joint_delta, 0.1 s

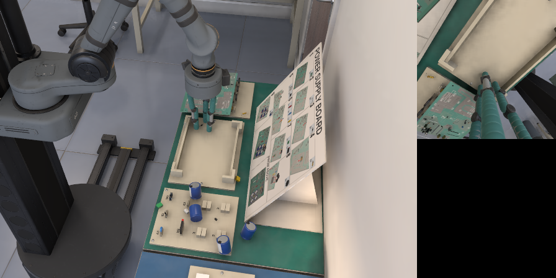R joints -16 9 22 128 -9 35 4, 497 78 820, 0 0 -100, -10 -99 0, 29. Torso joints 670. Base. Camera 655 -861 1775, -10 67 -73, 99 15 0

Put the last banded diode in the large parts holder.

R502498504493498508495500 B500500500
